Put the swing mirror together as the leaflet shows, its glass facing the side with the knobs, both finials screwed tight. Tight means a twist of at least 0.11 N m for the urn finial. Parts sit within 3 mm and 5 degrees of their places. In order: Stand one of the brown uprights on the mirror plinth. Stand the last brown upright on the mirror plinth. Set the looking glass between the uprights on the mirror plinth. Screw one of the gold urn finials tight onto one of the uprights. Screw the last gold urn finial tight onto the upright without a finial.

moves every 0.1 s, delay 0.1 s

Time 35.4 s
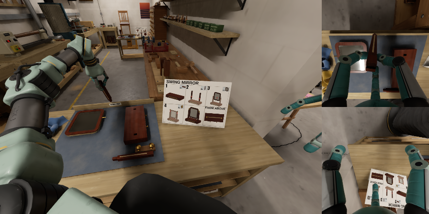C541 R609563298500600500406500535142t500418647i571541647m429541647e638526238 L408591407496598522577489562029t500509645i519485646m471483647e403546325 E521540

hold
hold
L505497497500504501500
L512497496499509503500
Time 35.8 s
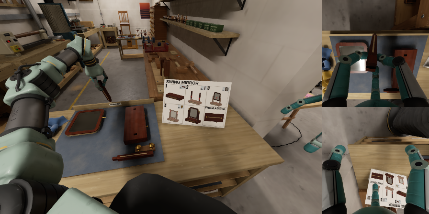C541 R609563298500600500406500535142t500418647i571541647m429541647e638526238 L407591407496597522578489562029t500509645i519485646m471483647e403546325 E521540

L522495495497518505500
L532493494495525506500
L540492492493532507500
L545491491492536507500
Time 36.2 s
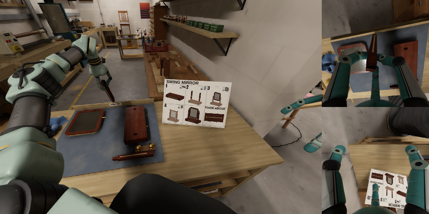C541 R609563298500600500406500535142t500418647i571541647m429541647e638526238 L417589406495598518592497539029t500509645i519485646m471483647e406544327 E521540

L547491491492539507500
L547491491491540506500
L547491491491540506500
L547491491491540505500
